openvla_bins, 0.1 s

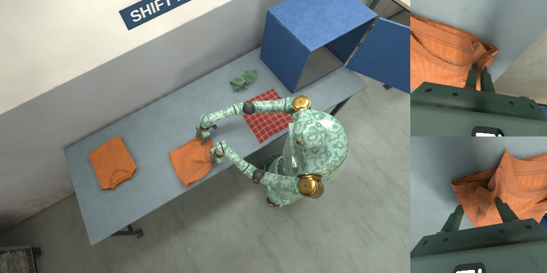R -37 25 1644, -23 64 73, 51 72 -47, 72. L 53 184 1574, -27 56 79, 49 78 -38, 10. Base. Camera 1547, -11 -38 -92

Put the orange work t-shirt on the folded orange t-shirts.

127 127 128 128 128 128 174 128 128 128 128 128 128 13 128 128 128
